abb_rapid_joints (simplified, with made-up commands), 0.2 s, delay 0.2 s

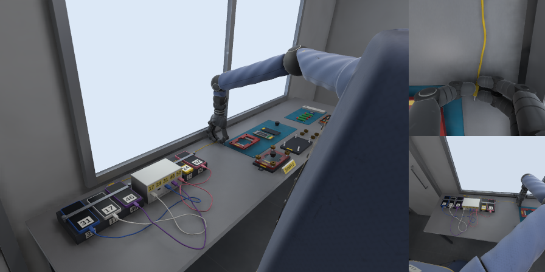R joints 91 48 -120 59 -64 14 110, 877 -647 6, 1 -1 -100, 100 -8 1, 2, tips 0 -14 159, 15 10 161, -15 11 160. Torso joints 744. Base. Camera 39 439 707, 59 -68 -44, -74 -67 4
MoveAbsJ [90.9,47.8,-120.4,59.0,-63.7,14.1,109.6], v10, fine, tool0;
g_MoveTo 1.8;
Set_thumb [0.0,-13.7,158.8];
Set_index [15.2,9.9,160.6];
Set_middle [-15.2,11.3,160.4];
Set_torso [743.9];
Set_base [0.0,0.0,0.0];

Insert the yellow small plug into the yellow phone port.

MoveAbsJ [91.3,48.0,-120.3,59.3,-64.2,14.0,109.5], v40, fine, tool0;
g_MoveTo 0.0;
Set_thumb [0.0,-9.3,156.9];
Set_index [15.2,7.4,159.1];
Set_middle [-15.2,7.0,158.6];
Set_base [0.2,0.0,0.0];
